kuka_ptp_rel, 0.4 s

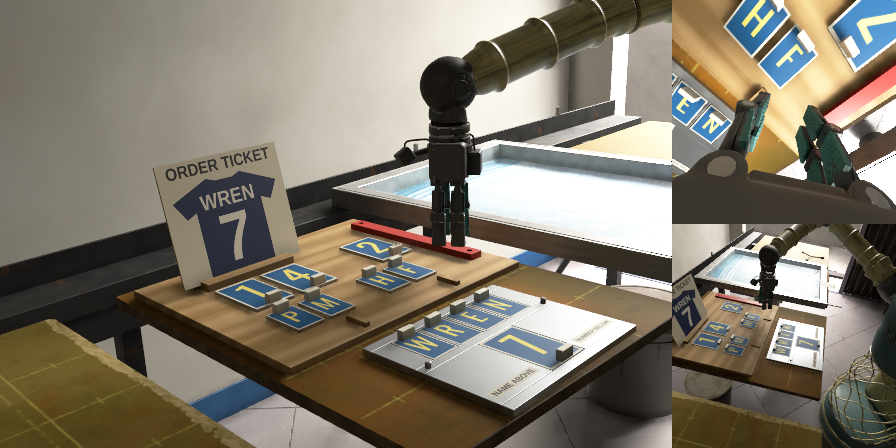R joints 135 53 41 109 112 73 36, 690 -337 84, -1 1 -100, 10 -99 -1, 46. Torso joints 479. Base. Camera 412 830 471, 36 -88 -30, -93 -36 -5

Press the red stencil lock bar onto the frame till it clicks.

PTP_REL {A1 -2.20, A2 -0.84, A3 -2.37, A4 -12.79, A5 2.41, A6 0.69, A7 6.59}
